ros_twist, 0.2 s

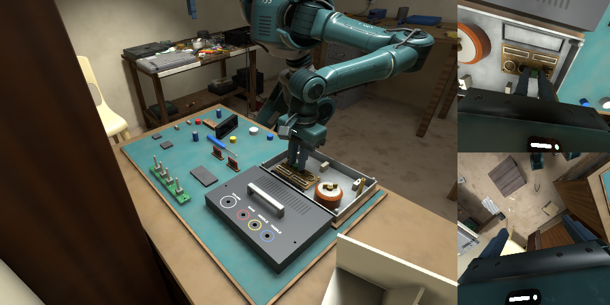R 357 -215 307, 0 0 -100, 0 100 0, 110. L 224 566 43, 1 0 -100, 41 -91 0, 19. Base. Camera 501 1058 477, -16 -80 -58, -97 24 -6

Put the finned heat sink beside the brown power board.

right_twist: {linear: {x: 0.000, y: 0.000, z: 0.000}, angular: {x: 0.00, y: 0.00, z: 0.00}}
right_gripper: {position: 0.110}
left_twist: {linear: {x: 0.012, y: -0.028, z: 0.140}, angular: {x: 0.00, y: -0.01, z: 0.02}}
left_gripper: {position: 0.019}
cmd_vel: {linear: {x: 0.000, y: 0.000}, angular: {z: 0.00}}
